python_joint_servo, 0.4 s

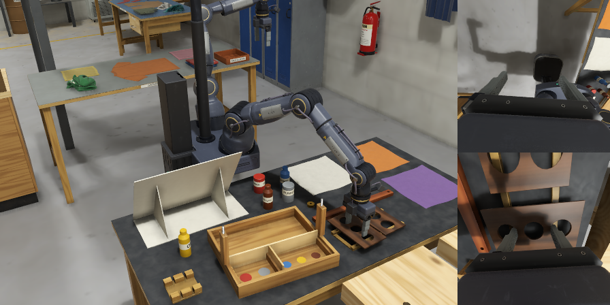R joints 60 48 -14 62 4 52 -76, 272 -715 43, 0 0 -100, 12 -99 0, 69. L joints -8 8 3 73 -21 103 7, 408 272 483, 0 0 -100, 0 -100 0, 110. Torso joints 590. Base. Camera -620 -1711 1060, 33 81 -48, 92 -40 -4
right.servo_j([1.047, 0.838, -0.246, 1.082, 0.064, 0.911, -1.330])
right.gripper.move(0.069)
left.servo_j([-0.137, 0.132, 0.056, 1.276, -0.359, 1.790, 0.123])
left.gripper.move(0.110)
torso.move(0.590)
base.move(0.000, 0.000, 0.000)

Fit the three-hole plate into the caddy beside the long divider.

right.servo_j([1.041, 0.813, -0.249, 1.088, 0.060, 0.931, -1.328])
right.gripper.move(0.063)
base.move(0.000, 0.000, 0.001)
